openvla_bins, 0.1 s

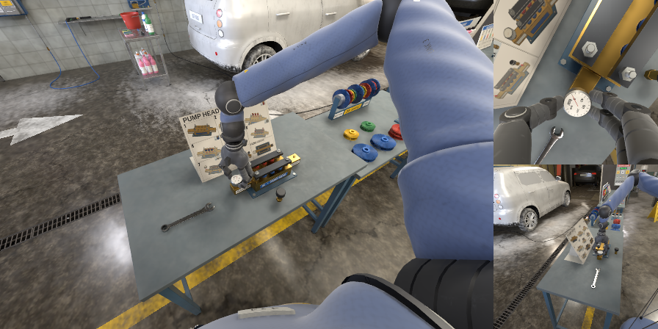R -44 59 789, 0 69 72, 85 38 -36, 40, tips 0 -31 176, 15 32 178, -15 31 178. Base. Head -15 46. Camera 695, 0 -69 -73

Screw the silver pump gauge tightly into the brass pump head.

128 128 128 128 153 155 41 128 128 128 128 128 128 128 128 128 128 128 128 128 128
